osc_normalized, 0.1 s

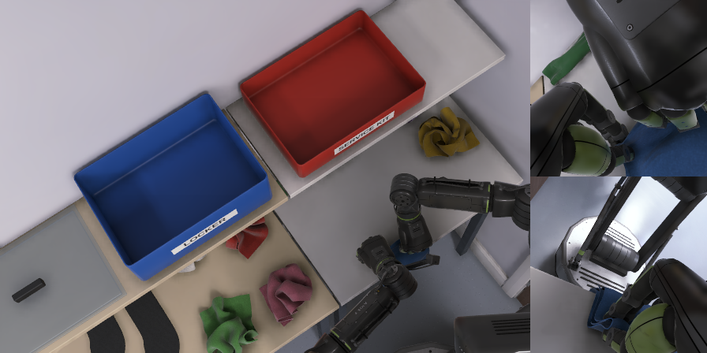R 411 -168 28, 18 -3 -98, -97 19 -18, 0, tips 15 32 123, 21 47 124, 6 46 125, -13 47 122, -27 50 109. L 429 -62 27, 8 -1 -100, -98 18 -8, 0, tips 15 -37 126, 21 -51 126, 6 -52 126, -12 -46 122, -28 -49 110. Base. Camera 50 321 1932, 36 -13 -92, -55 -83 -10

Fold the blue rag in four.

[0.070, -0.012, -0.001, 0.007, 0.023, -0.001, 1.00, 0.000, 0.000, 0.000, 0.000, 0.000, 0.000, 0.000, 0.000, 0.000, 0.000, 0.000, 0.000, 0.000, 0.000, 0.000, 0.065, -0.010, -0.004, 0.002, 0.038, -0.007, 1.00, 0.000, 0.000, 0.000, 0.000, 0.000, 0.000, 0.000, 0.000, 0.000, 0.000, 0.000, 0.000, 0.000, 0.000, 0.000, 0.000, 0.000, 0.000]
